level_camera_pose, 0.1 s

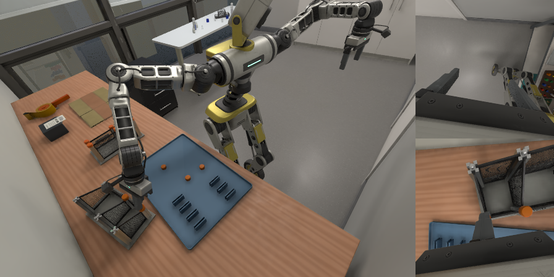R -332 625 326, -18 94 -30, -85 0 53, 0. L 601 483 902, 0 100 0, -81 0 -59, 110. Base. Camera 1551, -9 70 71, 99 13 0
R417656332482594470415500553000 L650621475500600500419500441110 B500500500

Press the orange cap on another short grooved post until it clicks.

R417657332483594471415500552000 L650620475500600500419500441110
